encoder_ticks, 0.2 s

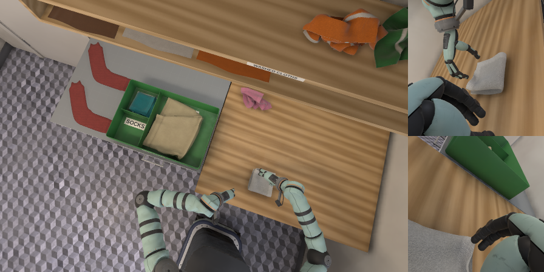R joints 71 36 -48 76 100 -76 0, 602 -51 858, -1 -1 -100, 41 91 -2, 56, tips 13 5 105, 18 73 105, 3 74 105. L joints 56 54 -36 130 88 -96 61, 450 107 923, 0 0 -100, -75 67 0, 18, tips 13 -24 104, 17 -55 105, 3 -55 105. Torso joints 191. Base. Camera 452 220 2073, 19 8 -98, 38 -93 0
2861,2454,1505,2912,3180,1183,2048,56,13,5,105,18,73,105,3,74,105,2690,2667,1640,3523,3048,956,2744,18,13,-24,104,17,-55,105,3,-55,105,191,0,0,2048

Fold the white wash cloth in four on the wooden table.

2856,2443,1521,2884,3248,1150,1930,56,13,4,105,18,73,105,3,74,105,2690,2667,1639,3523,3048,956,2744,18,13,-24,104,17,-55,105,4,-55,105,191,0,0,2048
